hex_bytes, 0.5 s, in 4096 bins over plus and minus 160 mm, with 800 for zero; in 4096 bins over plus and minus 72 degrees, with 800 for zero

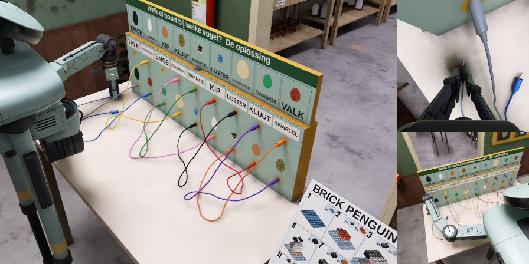R -384 897 1572, 2 100 1, 30 0 -95, 11. Base. Camera 922, 0 58 82, 100 0 0

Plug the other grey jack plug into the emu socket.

84C9BB3C67FC80277FFFF800800800
